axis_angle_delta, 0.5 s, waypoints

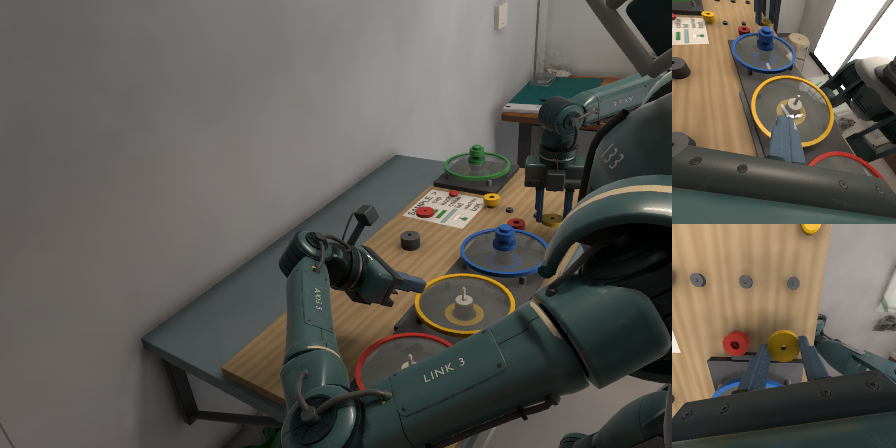R 281 -325 918, 0 -1 -100, -97 -26 0, 38. L 384 49 959, -42 -72 -55, -86 50 0, 0. Base. Camera 17 674 1478, 56 -68 -48, -81 -58 -12

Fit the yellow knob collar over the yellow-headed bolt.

right position: 1.0 7.8 6.8; rotation: 0.01 0.01 1.00 18.7; gripper: 2.8
left position: 0.0 0.0 0.0
base: 0.0 0.0 0.0
